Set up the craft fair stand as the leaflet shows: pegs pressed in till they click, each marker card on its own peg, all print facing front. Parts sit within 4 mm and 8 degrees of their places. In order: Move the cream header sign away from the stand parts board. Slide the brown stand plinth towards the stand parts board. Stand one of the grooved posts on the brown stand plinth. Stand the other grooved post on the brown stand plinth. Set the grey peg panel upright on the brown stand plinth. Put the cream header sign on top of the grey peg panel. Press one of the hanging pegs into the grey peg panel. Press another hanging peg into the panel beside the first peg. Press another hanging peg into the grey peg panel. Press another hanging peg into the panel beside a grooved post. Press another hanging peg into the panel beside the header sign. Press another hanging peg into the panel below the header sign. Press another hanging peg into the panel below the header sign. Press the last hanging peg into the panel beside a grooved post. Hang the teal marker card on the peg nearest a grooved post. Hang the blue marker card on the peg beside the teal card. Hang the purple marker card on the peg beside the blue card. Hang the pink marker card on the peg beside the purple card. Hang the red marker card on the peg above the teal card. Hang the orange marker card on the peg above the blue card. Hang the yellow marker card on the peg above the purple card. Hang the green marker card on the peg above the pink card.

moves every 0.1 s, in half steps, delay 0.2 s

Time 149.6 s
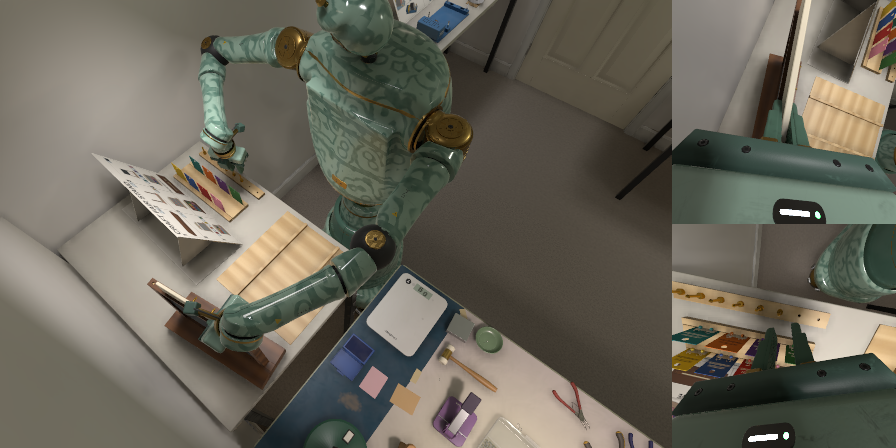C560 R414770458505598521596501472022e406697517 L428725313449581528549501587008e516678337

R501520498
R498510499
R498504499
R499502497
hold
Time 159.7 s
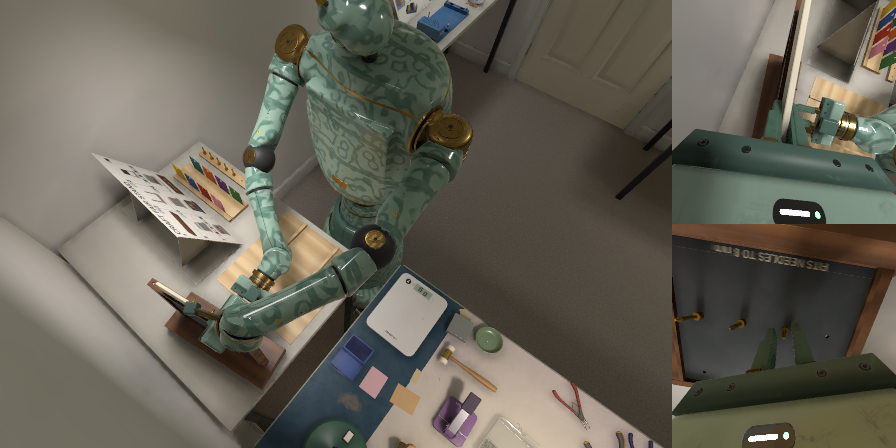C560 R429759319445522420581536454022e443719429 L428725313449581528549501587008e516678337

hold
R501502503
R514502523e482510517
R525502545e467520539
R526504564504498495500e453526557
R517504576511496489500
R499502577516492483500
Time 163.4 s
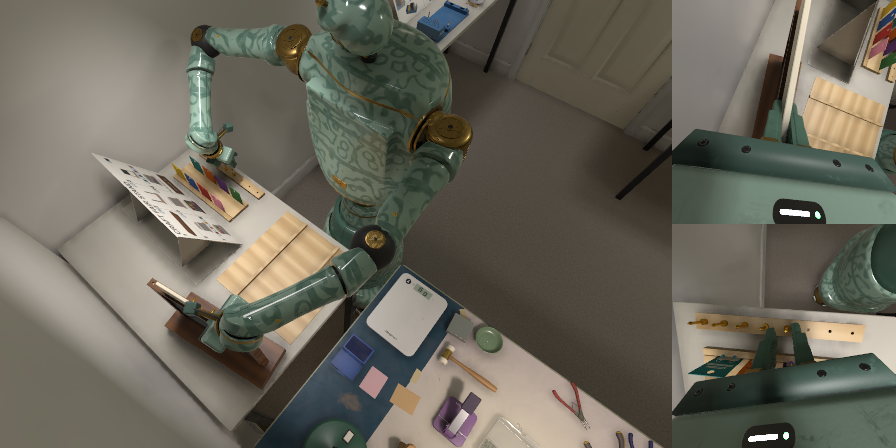C560 R405775466513594531592500462022e401687512 L428725313449581528549501587008e516678337

hold
hold
hold
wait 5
R498518499501502503500
R496536499
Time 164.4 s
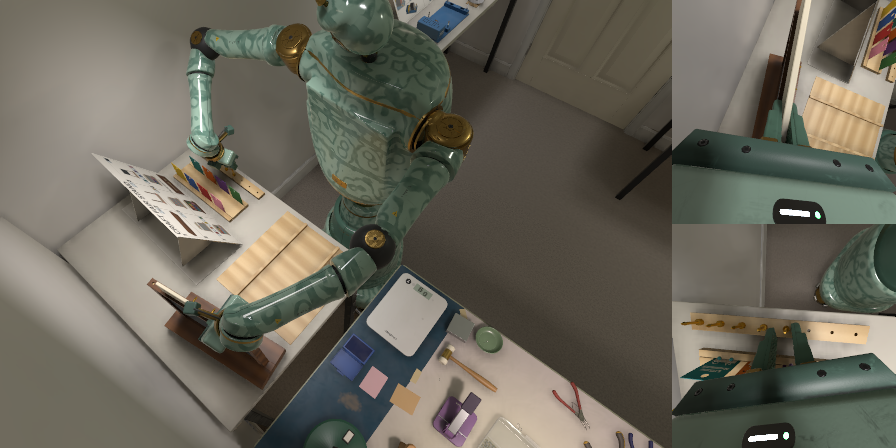C560 R405776466513594531592500462022e401687512 L428725313449581528549501587008e516678337

R499540497
R498536499
R498522499
hold
R499500497
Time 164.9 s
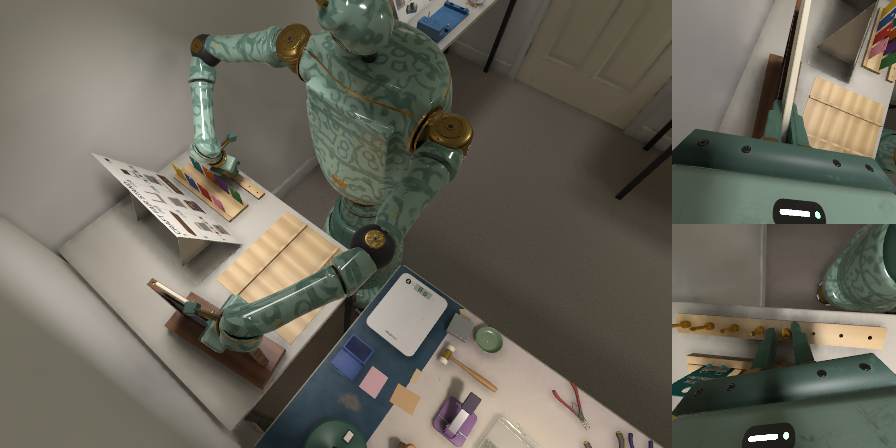C560 R405785466512594531592501461022e401691509 L428725313449581528549501587008e516678337

hold
R499500497500500500478
hold
hold
R498500499
hold
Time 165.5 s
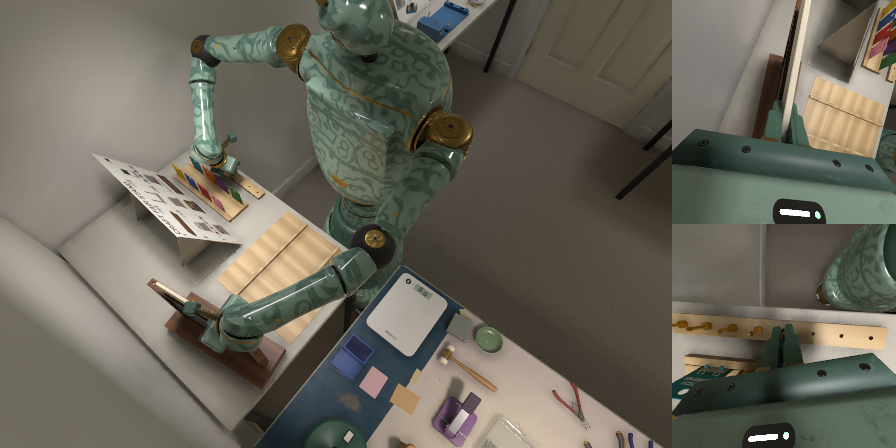C560 R405785466512594531592501461005e401691509 L428725313449581528549501587008e516678337

hold
R498496499
R498480499
R498458499
R501432498501500498500
R506416491499500497500
R512418464492502499500
R520434435484504502500
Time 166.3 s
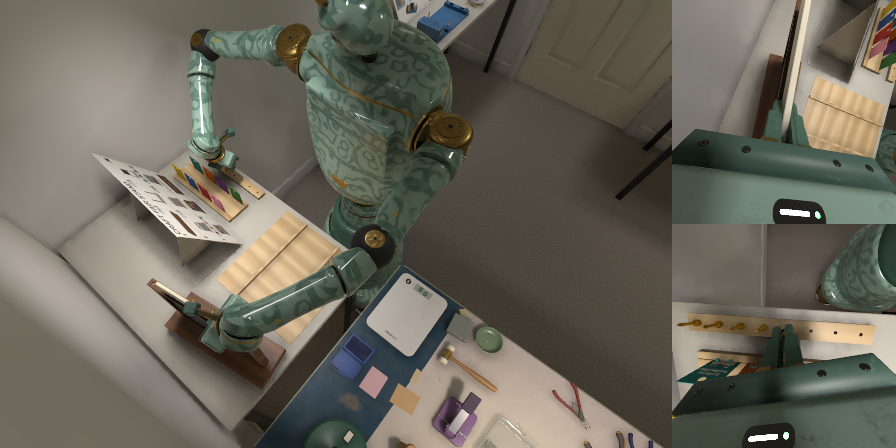C560 R405772466512595530592501461005e401685514 L428725313449581528549501587008e516678337

R528462410476506505500
R531488396471508508500
R532500390467510508500
R532504390466508510500
R534504389466508510500e489518452
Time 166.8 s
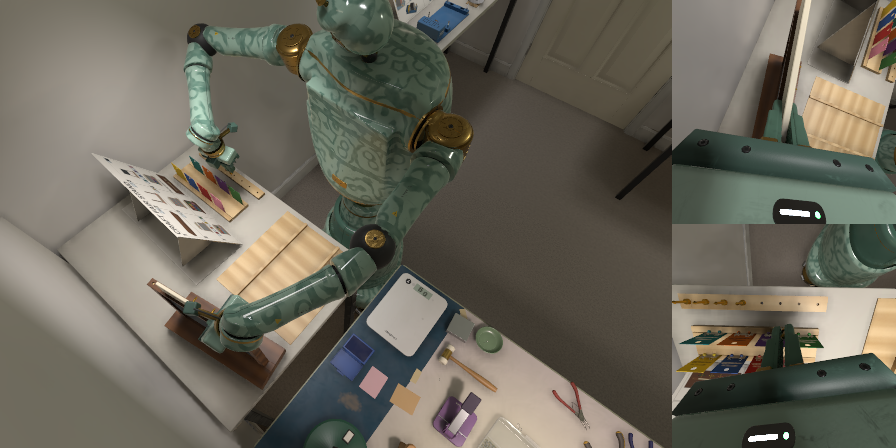C560 R412762446508599511590497456005e399685507 L428725313449581528549501587008e516678337

R534504389466508510500
R532502388466508510500
R532500390466508510500
R530498389464508509500
R530498389464508509500
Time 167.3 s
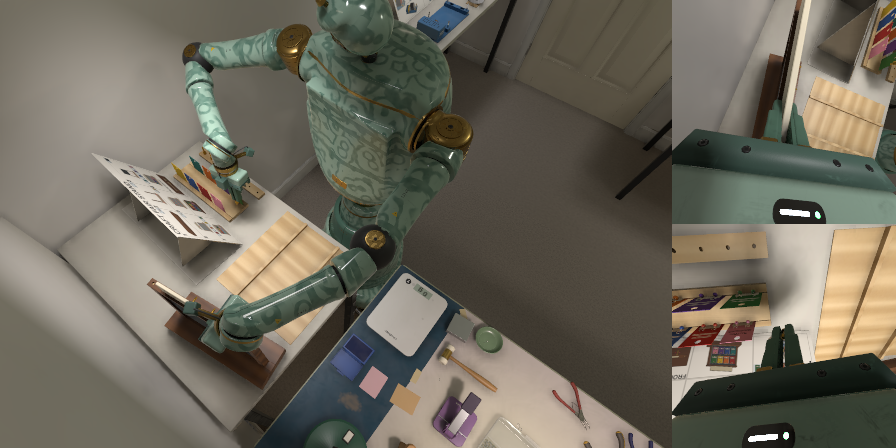C560 R422763414498597477586490451005e397692492 L428725313449581528549501587008e516678337

R530498387466508510500
R530496387466508510500
R530496387464508509500
R530494389463508511500e528546436
R528492388463508511500
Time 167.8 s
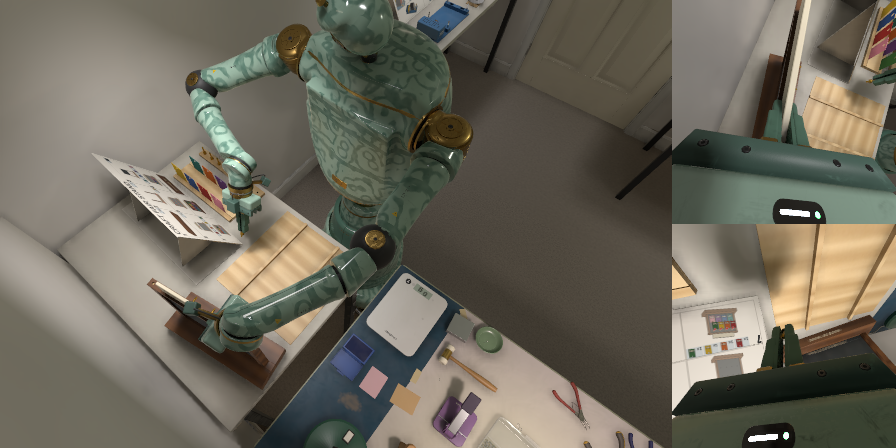C560 R430762387489587451584482449005e401704475 L428725313449581528549501587008e516678337

R527492390466508510500
R529490391466508510500
R530488389463508511500e552544435
R530488389463508511500e557538434
R528488393464508509500e563534435
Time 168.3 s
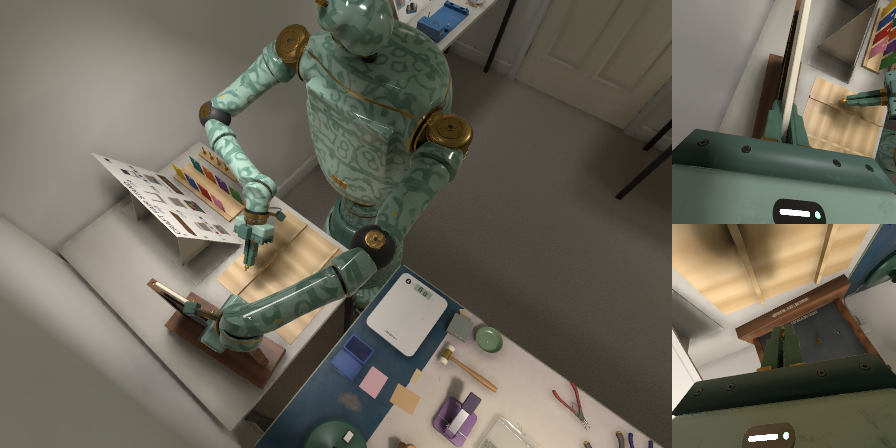C560 R438759358477566428582473449005e413715457 L428725313449581528549501587008e516678337

R528488393464508509500e570530433
R526488394466508510500e575522431
R515488398471506508500e573508432
R503492408478504506500e564496437
R492496434488502504500e543488453
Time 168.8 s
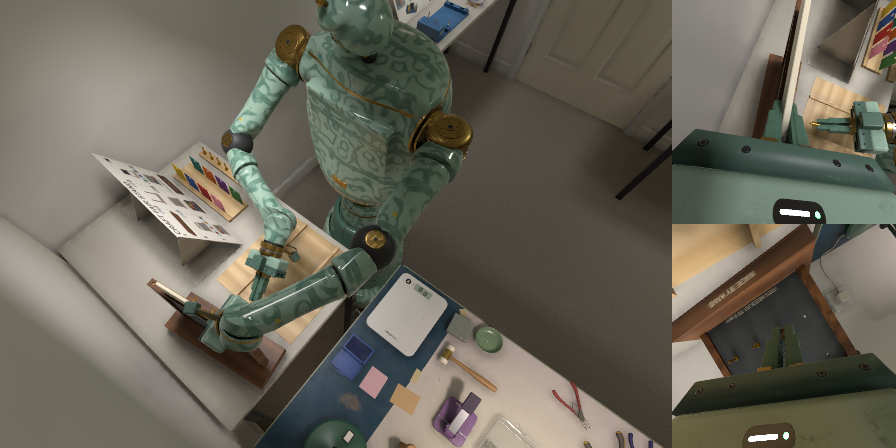C560 R445755330467539414580464452005e431721439 L428725313449581528549501587008e516678337

R489498459495500502500e523488470
R490500477497500501500e511490483
R491502485
R495502491
R496502494
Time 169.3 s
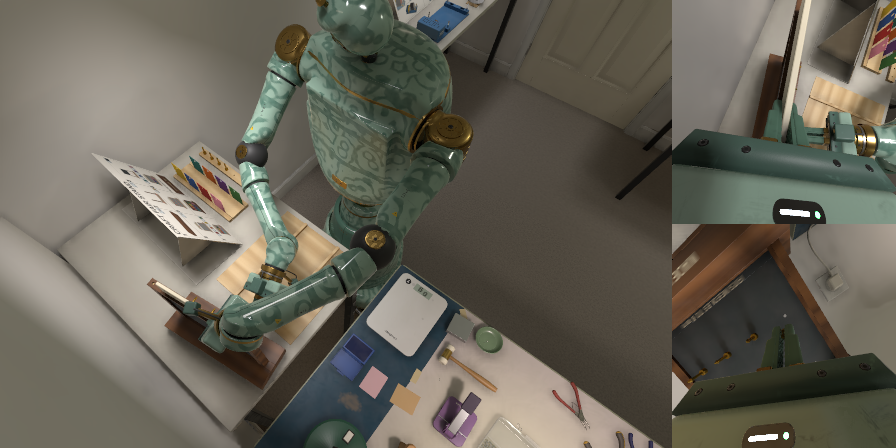C560 R443754317464530412580462454005e438718431 L428725313449581528549501587008e516678337

hold
hold
hold
R505514493
R511524489500498500500
R509522489
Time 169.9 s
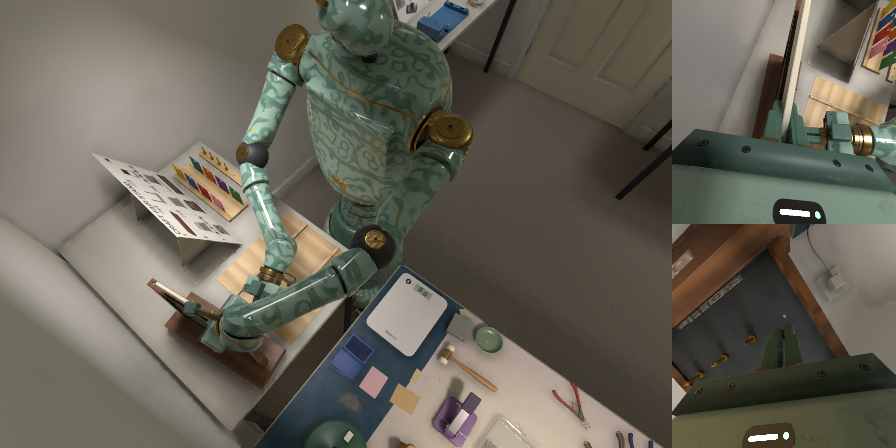C560 R443754316464530412580462454005e439718430 L428725313449581528549501587008e516678337

R501516487
R496510488
R494504489
R495502491
R495502491
